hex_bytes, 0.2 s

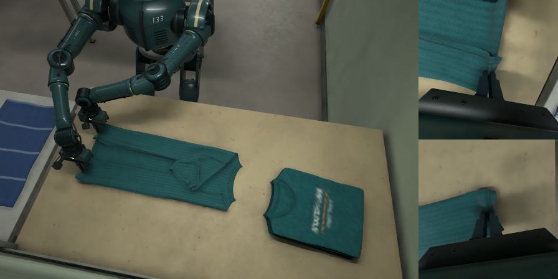R -523 1096 457, -4 99 -16, -98 0 21, 8. L -488 1094 637, -2 99 -14, -98 0 21, 5. Base. Camera 1934, 0 88 48, 100 -1 0

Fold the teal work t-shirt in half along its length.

8257BE6F280781F801F098267C36F5800800800FFF800800800
